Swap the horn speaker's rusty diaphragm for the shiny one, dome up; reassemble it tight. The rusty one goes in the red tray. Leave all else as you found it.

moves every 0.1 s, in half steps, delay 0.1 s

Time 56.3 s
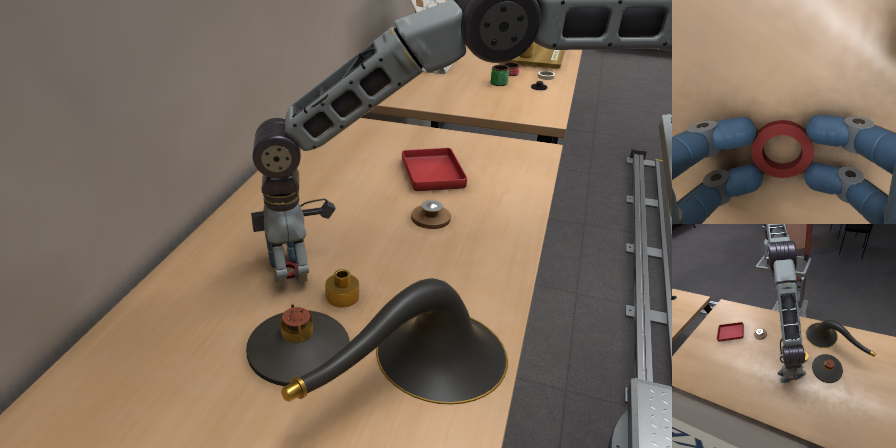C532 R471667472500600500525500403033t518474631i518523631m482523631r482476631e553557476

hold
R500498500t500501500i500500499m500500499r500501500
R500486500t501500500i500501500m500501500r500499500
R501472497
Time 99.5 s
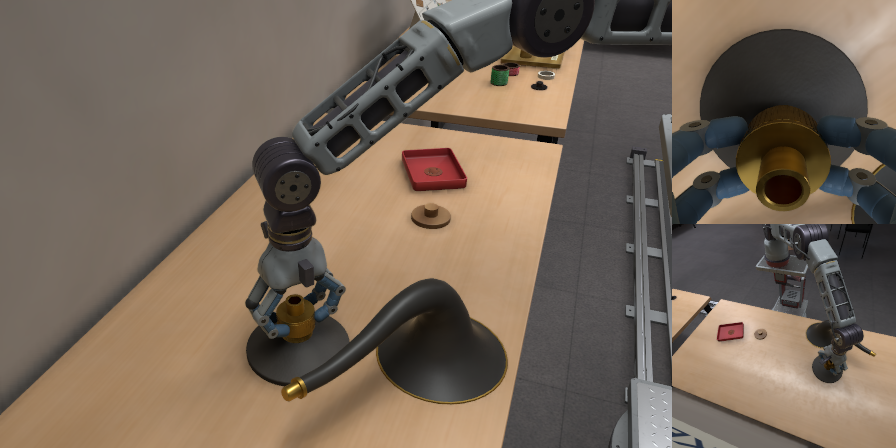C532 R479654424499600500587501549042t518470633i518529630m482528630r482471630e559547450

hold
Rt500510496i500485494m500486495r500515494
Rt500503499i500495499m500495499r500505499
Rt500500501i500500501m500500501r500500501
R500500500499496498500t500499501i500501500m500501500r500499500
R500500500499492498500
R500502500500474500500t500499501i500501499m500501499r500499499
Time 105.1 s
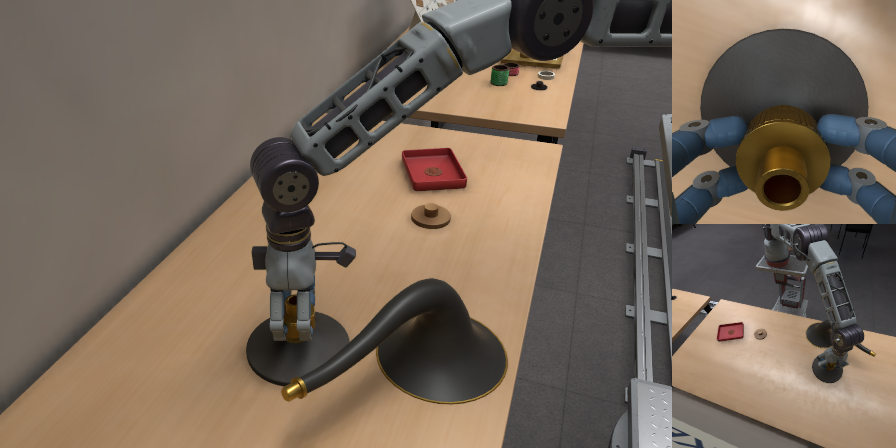C532 R479654423500600500487500401043t518470633i518529631m482529631r482470631e559548450

R501500502500610500500t500510496i500485494m500485494r500516494
R500500500500612500500t500508497i500488495m500488495r500513495
R500500500501612502500t500504498i500492497m500493497r500508497
R502500499501610502500t500502499i500495498m500496498r500505498
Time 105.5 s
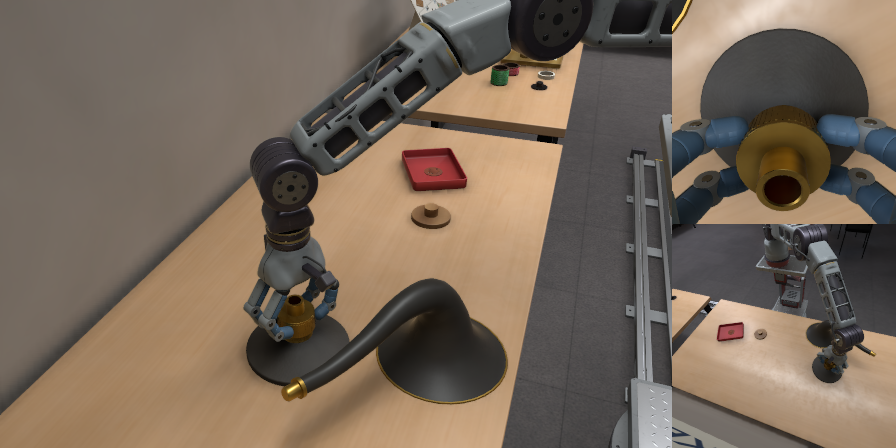C532 R479654424500600500418500442042t518471632i518529631m482528631r482471631e559548450

R502500499498610501500t500501499i500498499m500498499r500503499
R500500500498612501500t500499500i500499500m500499500r500501500
R500500500500612500500i500500501m500500501r500499500
R500500500501610502500t500498500i500501500m500501500
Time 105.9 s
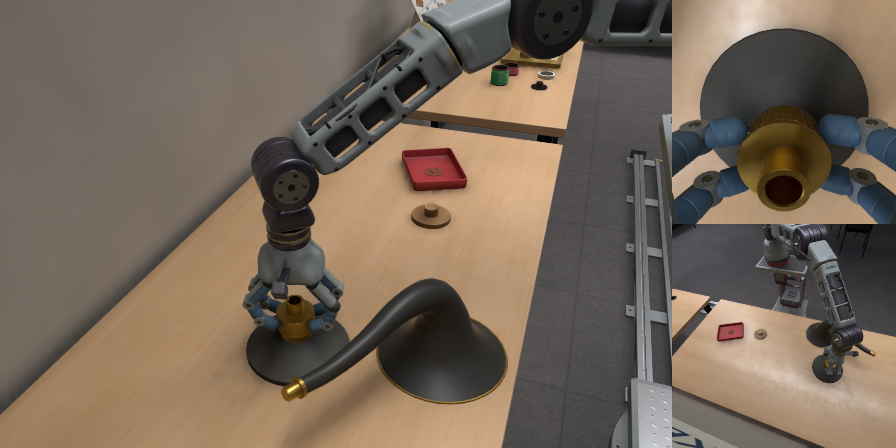C532 R479654424500600500405500530044t518470632i518530631m482529631r482470631e559548450

R500500500501610502500t500500501i500499500m500499500r500501500
R500500500500612500500t500504499i500492497m500492497r500508497
R500502500500612500500t500510498i500484494m500484494r500516494
R500500500500612500500t500512496i500480492m500481492r500520492
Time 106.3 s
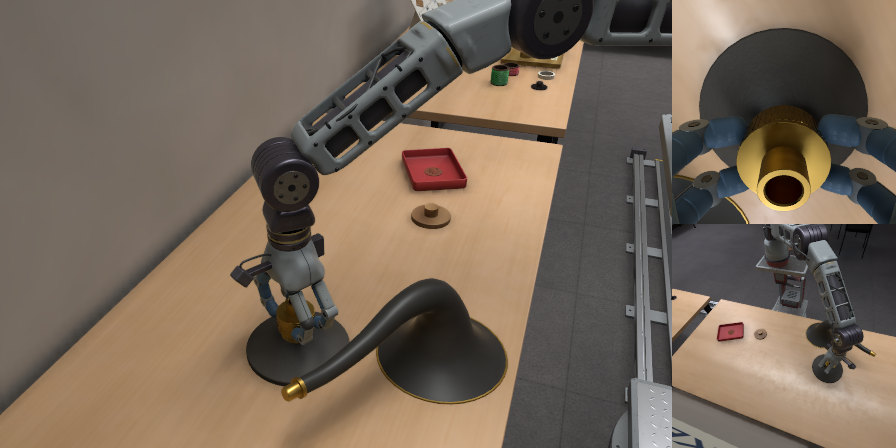C532 R479654424500600500449500586043t518470632i518529631m482528631r482471631e559548450

R500500500501610502500t500510497i500484494m500485494r500516494
R500500500501610502500t500506498i500489496m500490496r500511496
R499500498501612502500t500503499i500493498m500494498r500507498
R500500500500612500500t500501500i500496499m500497499r500504499
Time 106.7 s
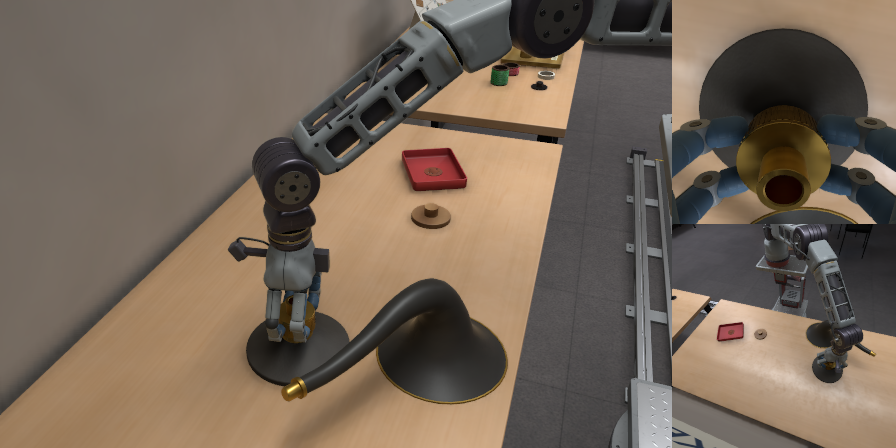C532 R479654424500600500528501596042t518470632i518529631m482528631r482471631e559547450

R500500500500608500500t500499500i500498499m500499499r500502499
R500500500500596500500i500499500m500501500r500501500
R500500500502560499500m500499500r500502500
R500500500502522499500t500505498i500492497m500492497r500509497
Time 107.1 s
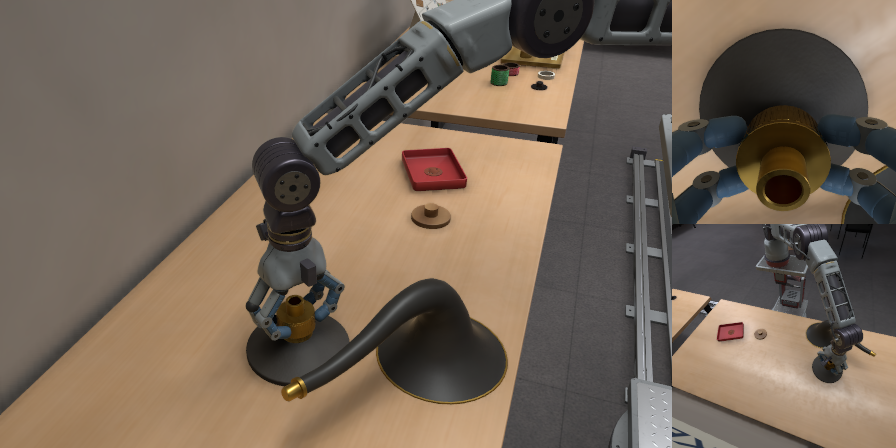C532 R479654424500600500585501553044t518469632i518529631m482529631r482470631e559547450

Rt500510497i500485494m500485495r500516494
Rt500511496i500482492m500483493r500518492
Rt500507498i500489496m500489497r500512496
Rt500502499i500496499m500496499r500504499
Rt500499500i500501500m500501500r500499500
R500500500500498500500
R500500500500492500500t500498500i500501500m500501500r500499500
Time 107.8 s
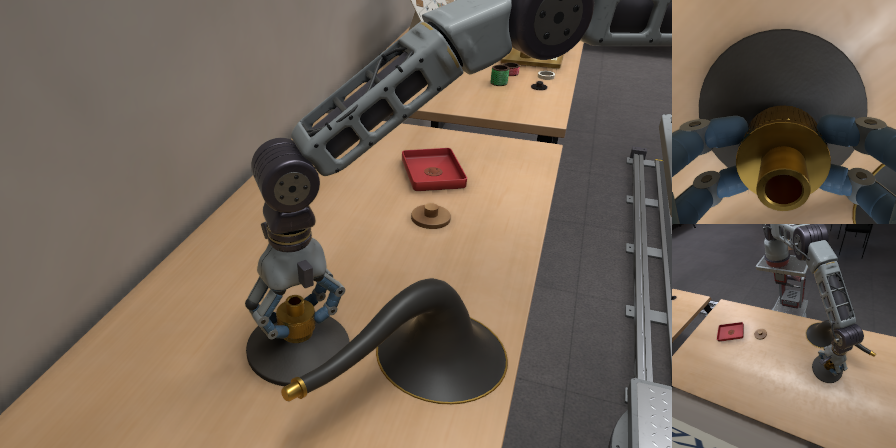C532 R479654424500600500587500549043t518470632i518529631m482528631r482471631e559548450

R500500500500474500500i500501500m500501500r500499500
R500500500500452500500t500496502i500503501m500504501r500497502
R500500500500426500500t500496503i500505503m500506504r500495503
R500500500500408500500t500497502i500504503m500505503r500496503
